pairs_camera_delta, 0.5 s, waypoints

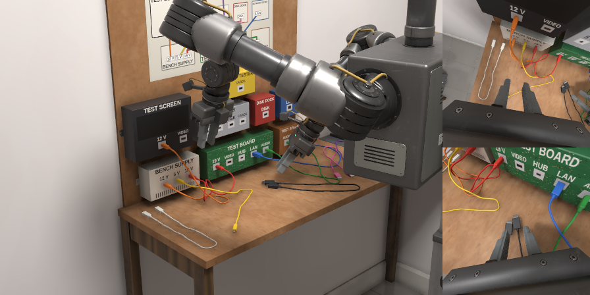R 182 58 1915, -55 77 32, 5 -35 93, 30. L -40 -16 1678, -18 84 52, 70 -26 67, 26. Base. Camera 780, -2 -94 -35

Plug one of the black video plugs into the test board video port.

R: position x=+0 y=+0 z=+1 rotation rx=-0.1 ry=+0.0 rz=+0.1 | L: position x=+6 y=+2 z=-2 rotation rx=-0.8 ry=+0.2 rz=-1.2 | base forward=+0 left=+0 turn_left=+0.0
